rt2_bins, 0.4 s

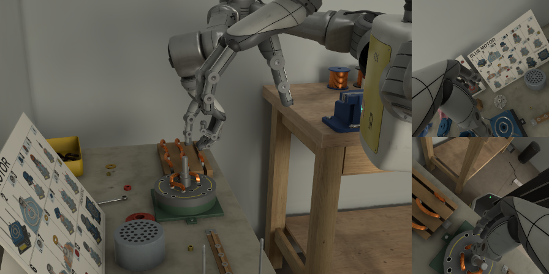R 519 -57 143, 34 16 -92, -83 -41 -38, 16, tips 16 35 135, 26 66 135, 7 67 136, -11 43 71. L 368 351 375, 0 0 -100, -92 -39 0, 104, tips 9 10 133, 25 -112 135, 6 -113 135, -11 -113 131. Base. Camera 321 1020 566, 15 -92 -35, -99 -16 0

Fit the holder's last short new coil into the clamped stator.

0 129 117 124 128 130 68 216 128 128 128 128 128 128 128 128 128 128 128 128 128 128 128 128 128 128 0 128 128 128 128 128 128 128 128 128 128 128 128 128 128 128
